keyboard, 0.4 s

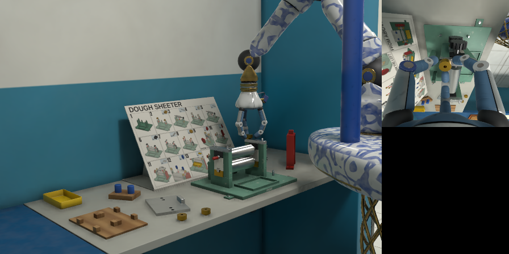R 193 254 1470, -1 100 0, 24 1 -97, 34, tips 0 -25 147, 22 12 146, -21 12 146. Base. Camera 407, 0 15 99, 100 3 0

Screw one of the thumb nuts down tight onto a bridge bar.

> q38
